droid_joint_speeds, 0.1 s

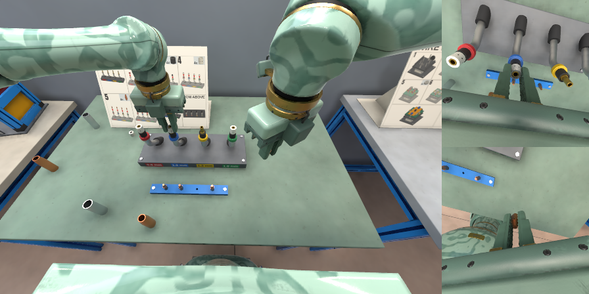R joints 128 31 -101 127 -98 95 -147, 355 -92 234, 1 -1 -100, 51 -86 1, 10. L joints 109 38 -98 108 129 -103 101, 473 154 174, 0 0 -100, 0 -100 0, 16. Torso joints 282. Base. Camera 163 2 508, 59 1 -81, 2 -100 0

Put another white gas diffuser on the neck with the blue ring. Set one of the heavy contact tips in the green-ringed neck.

[0.00, 0.00, 0.00, -0.01, 0.00, 0.00, -0.01, 1.00, 0.00, 0.00, 0.00, -0.01, 0.01, 0.00, -0.01, 1.00, 0.000, 0.000, 0.000, 0.00]
